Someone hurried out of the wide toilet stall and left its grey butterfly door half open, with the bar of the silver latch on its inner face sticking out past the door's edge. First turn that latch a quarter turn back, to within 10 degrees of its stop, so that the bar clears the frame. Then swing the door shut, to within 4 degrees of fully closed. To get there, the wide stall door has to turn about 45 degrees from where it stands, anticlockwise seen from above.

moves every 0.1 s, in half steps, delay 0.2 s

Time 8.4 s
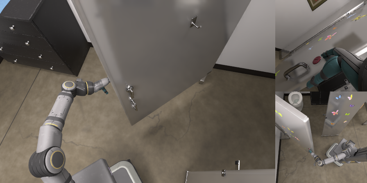C566 R454706345548588504581454536080t513490603i518589604m505589605e411652256

R585498395506510507500m497500500e530444434
R587498396505510505500
R592498399505510505500
R595498403503510503500
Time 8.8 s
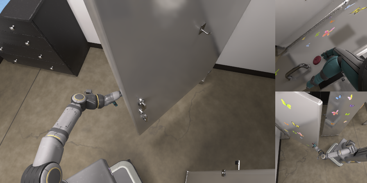C566 R467706327545589504585456529080t513489603i518589604m503590605e416641244

R597498404503510503500
R600498407503508503500m500500501
R604498409505508503500m501501500
R607500412504508501500
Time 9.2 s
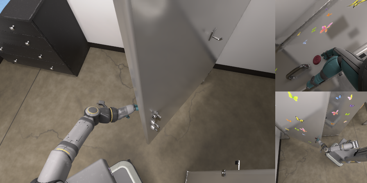C566 R483706311543590504587457524080t513489603i518589604m502589605e425635234

R608500416504508501500
R609500422504508499500
R610500426502508500500
R608500432502508500500
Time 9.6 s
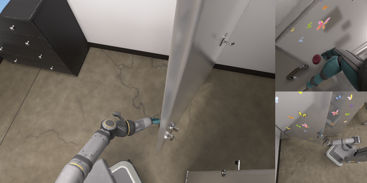C566 R501706296543590505588457519080t513489603i518589604m504590605e432633226

R605500437502508500500
R602500442502508500500e501506522
R597500447502508498500e498508537
R594500454502506498500e497512550
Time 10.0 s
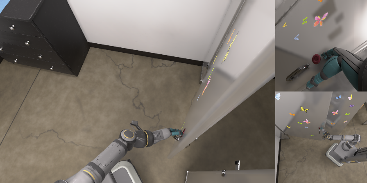C566 R519706285543590504589457514080t513489603i518589604m503590605e434633226

R589498459502506498500
R584500464502506498500
R578500466502508498500
R573500471502508498500
